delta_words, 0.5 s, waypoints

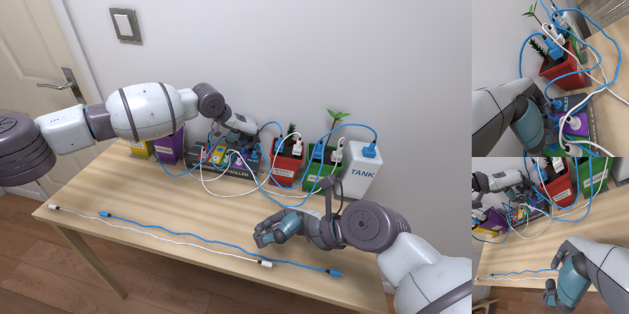R 55 476 275, -89 43 -13, 20 64 75, 13, tips 24 35 133, 26 82 135, 9 54 93. L 38 506 644, -1 99 17, -95 4 -30, 0, tips 24 -43 133, 27 -70 136, 9 -56 78. Base. Camera 578, 1 65 76, 100 -2 0

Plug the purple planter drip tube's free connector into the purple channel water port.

R right 0 open 1t500500500i500500500m500500500 L down 8 away 1 close 1t503479490i505521487m500500500 B500500500
